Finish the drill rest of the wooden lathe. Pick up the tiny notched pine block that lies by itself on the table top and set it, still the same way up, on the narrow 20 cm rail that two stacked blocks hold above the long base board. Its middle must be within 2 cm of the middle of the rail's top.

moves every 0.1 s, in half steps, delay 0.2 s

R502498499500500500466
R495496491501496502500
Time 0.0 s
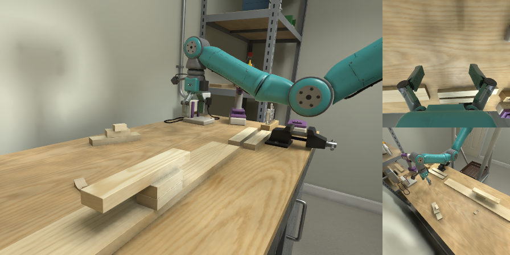C513 R505535461500600500555500584096

R485492479500490504500
R473490460500484504500
R460488442500476504500
R449484425500470504500
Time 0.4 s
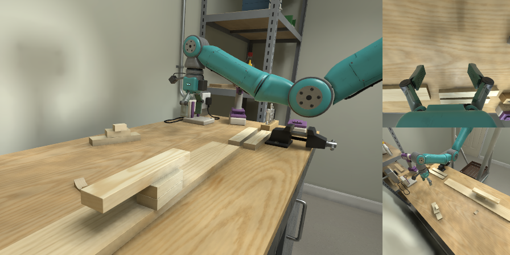C513 R502534457498600500549501587076

R444484417498470504500
R444486412498470504500
R445488410499470506500
R447490406499472506500
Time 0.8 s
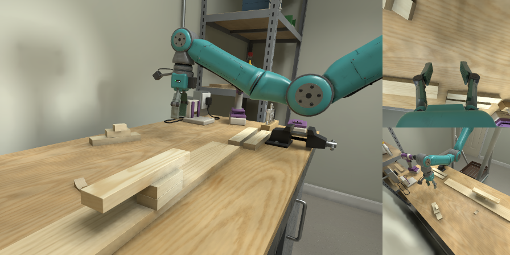C513 R488532437495600499525503597062

R450490407499472506500
R453492404499470506500
R456494402499470506500
R460496400499470506500
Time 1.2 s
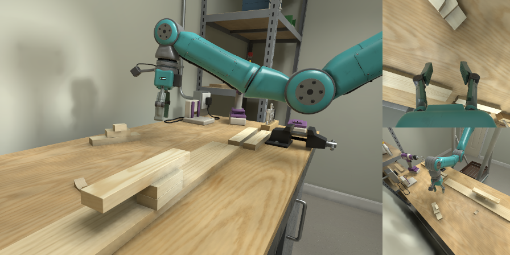C513 R476530416492600497502504600062

R460498400499470506500
R463496401500470507500
R466496399500470507500
R468500398499470506500
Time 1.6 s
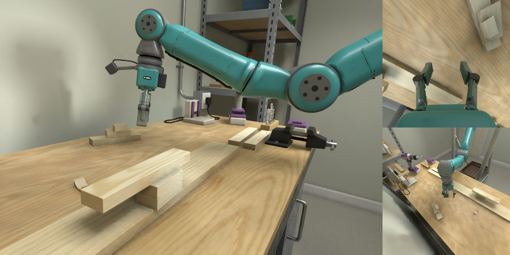C513 R468530397490599495482503598062

R470502398499470506500
R473506399499472506500
R475510398499472506500
R479516405499470506500
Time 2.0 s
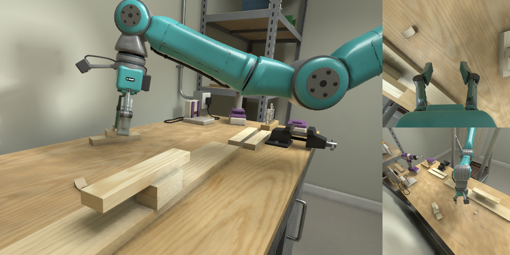C513 R460532371487599491458503591062

R482522417499470506500
R488524435497470507500
R492524449497470507500
R497520464499476506500
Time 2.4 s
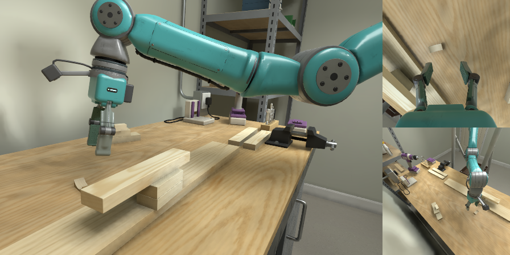C513 R456537356486598488440502580062

R500514477500482504500
R501508490499488503500
hold
R503496501
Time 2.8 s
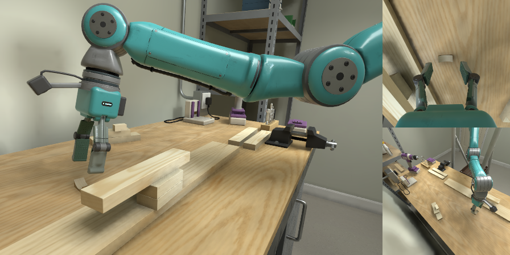C513 R455541350486598485429500570062

hold
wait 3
R504494502
hold
R504494502
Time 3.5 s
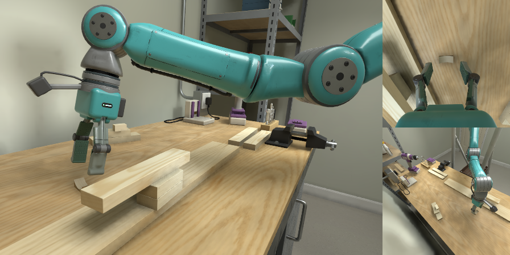C513 R455541350486598485429500570062

hold
R503496501
R502498499
R501508497
R499518494
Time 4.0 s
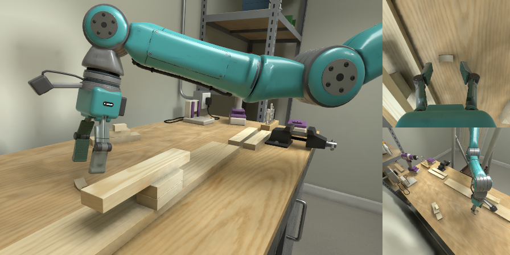C513 R455541350486598485429500570062

R498526492
R498526492501500502500
R500522496
R501514497
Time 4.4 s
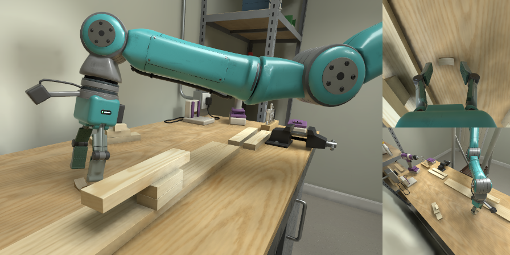C513 R454546349486598485429500570062

hold
hold
R503496501
hold
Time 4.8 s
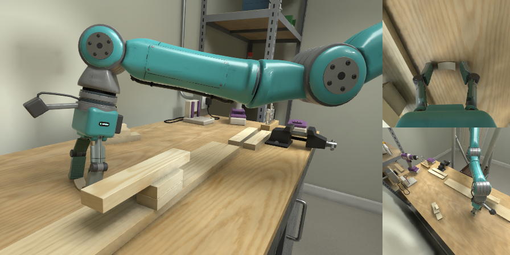C513 R454549348485598485429500570062

R503498501500500500460
R503496501500500500460
R503496501500500500460
hold
R501496502500500500460
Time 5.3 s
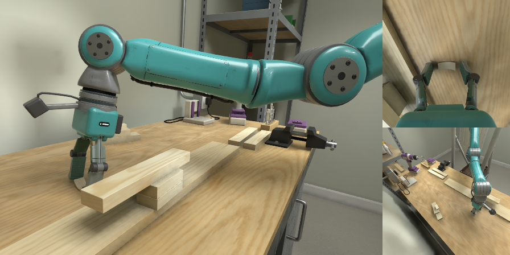C513 R454549348485598485429500570060

R501496502500500500460
R503496501500500500490
R504498500500500500490
R502496499500500500490
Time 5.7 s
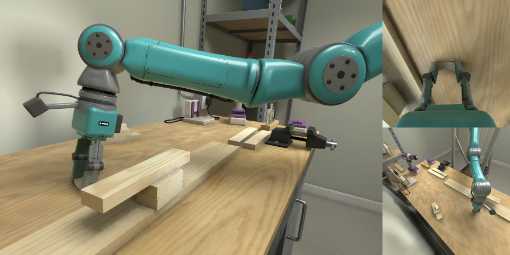C513 R454549348486598485429500570037

R502482499
R504466500
R510446496501496502500
R516428492500494500500
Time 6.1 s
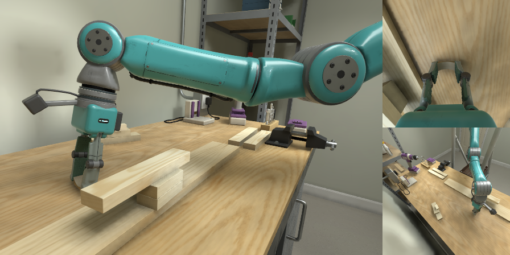C513 R454545348486598485429500570037

R533418485498490501500
R551420476498488501500
R569436467500486500500
R580454462500486500500
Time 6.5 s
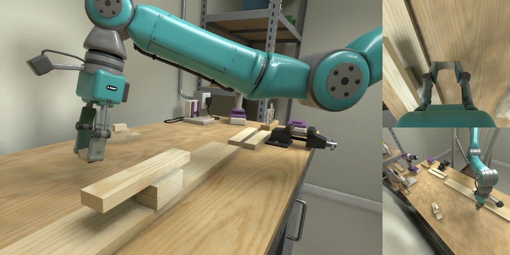C513 R461529345485598484424499565037

R581476464499486503500
R576490467499484503500
R563498473498484504500
R548504480499486506500
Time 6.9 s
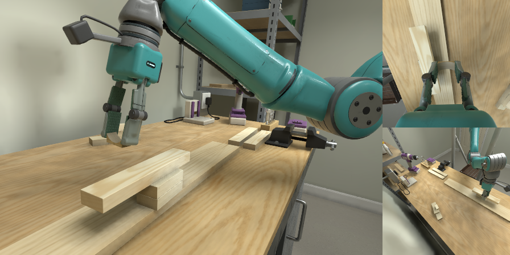C513 R477523337484597483417496556037

R534508486499490503500
R523508491500492500500
R514504496
hold
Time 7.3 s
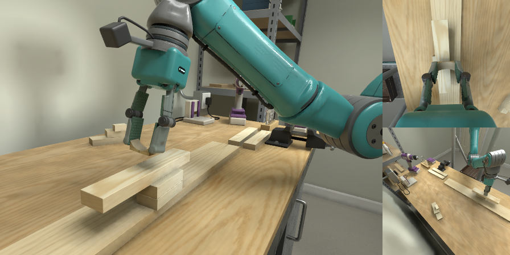C513 R485525334483597481413495549037

hold
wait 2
R503504501
R504512502
R504514502499500498500
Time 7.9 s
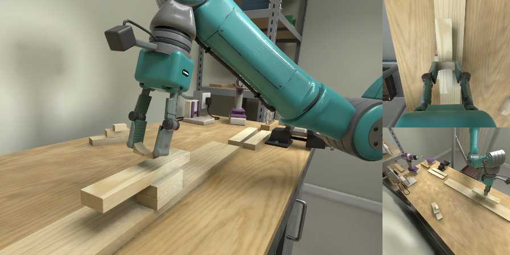C513 R485525333484597481413495549037

R504512502
R503508501500500496500
R503504501501500494500
R503500501
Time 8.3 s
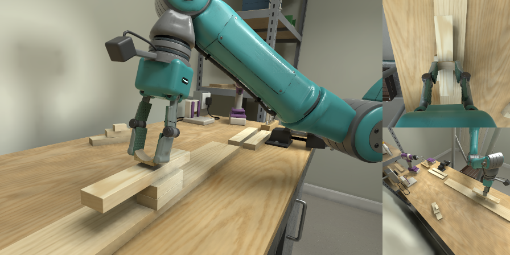C513 R486529334485597480413496549037

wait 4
R502498499
hold
hold
hold
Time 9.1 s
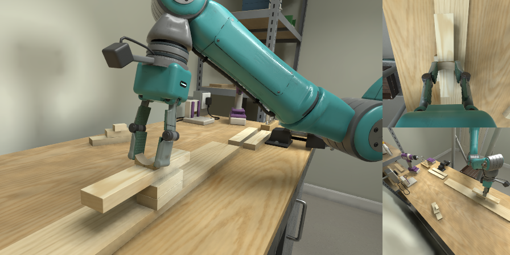C513 R486530334487597481413498549037

R502496499500500500540
R502496499500500500540
R503498501500500500540
R503498501500500500540
R503496501500500500540
R503496501500500500525
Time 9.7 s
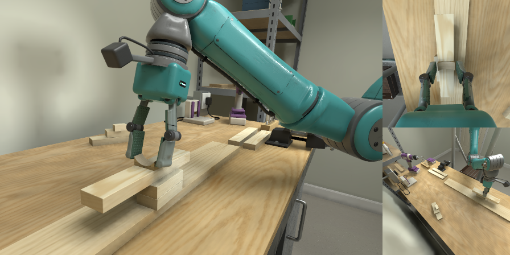C513 R486530334487597481413498549071

hold
hold
hold
hold
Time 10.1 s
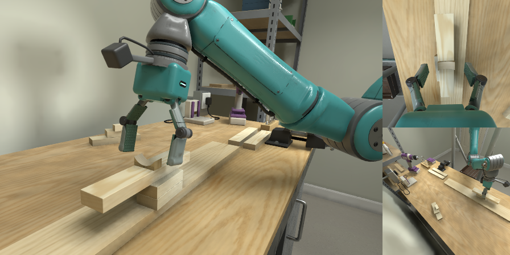C513 R486530334487597481413498549096

R502490499498500504500
R503478501497500511500
R502462503498500515500
R502446503498500515500
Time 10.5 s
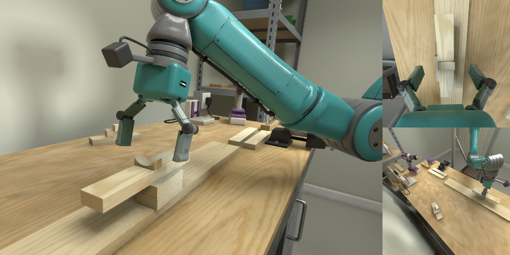C513 R486528334484597480413496549096

R502440503498500515500
R504442502497500514500
R504452502497500511500
R504466502498500508500
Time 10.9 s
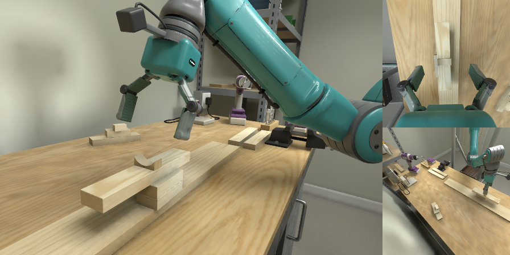C513 R486517334474594479414487549096

R504480502
hold
hold
hold
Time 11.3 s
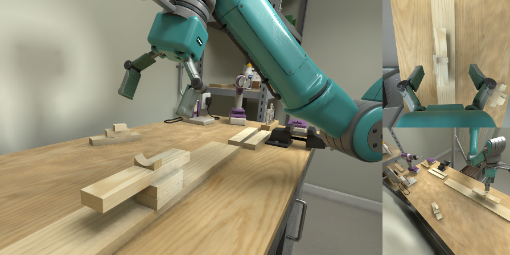C513 R486511335469593477414484549096

hold
hold
hold
hold
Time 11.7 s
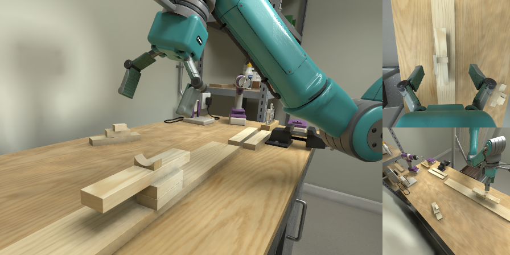C513 R486512335470593477414484549096

hold
hold
hold
hold
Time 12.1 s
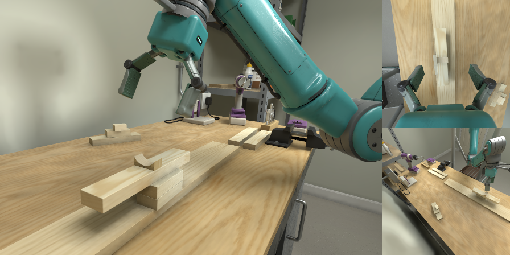C513 R486512335470593477414484549096

done
